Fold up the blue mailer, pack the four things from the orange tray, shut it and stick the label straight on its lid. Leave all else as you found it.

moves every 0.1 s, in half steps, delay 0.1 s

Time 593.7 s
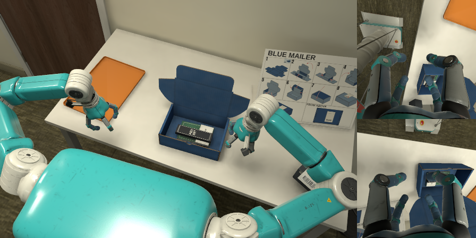C555 R551725383484598511450482585056t500465623i534500623m500535623r466500623e607692325 L439726404518598506443506582055t500534623i535500623m500466623r466500623e359691399

hold
hold
hold
B500500500
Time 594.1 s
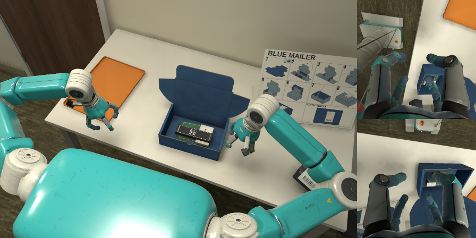C555 R551725383484598511450482585056t500465623i534500623m500535623r466500623e607692325 L439726404518598506443506582055t500534623i535500623m500466623r466500623e359691399

R501494502 L505496502
R514482518499502503500 L530482527497504499500
R528468538498506505500 L556470555495508498500
R539460553496506506500 L573464570494510496500
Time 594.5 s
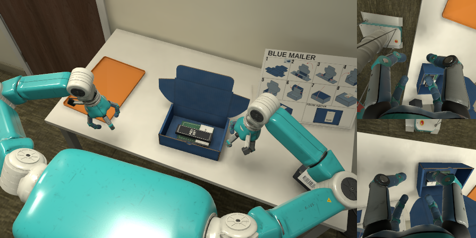C555 R553723385483598511451482585056t500465623i534500623m500535623r466500623e607691327 L443724408519598504445507583055t500534623i535500623m500466623r466500623e365691403

R542456556496506506500 L573464570494510496500
R538456558496504506500 L571462569495508498500
R535460561496502506500 L572462568495508498500
R529470568498498505500 L573464570494508496500
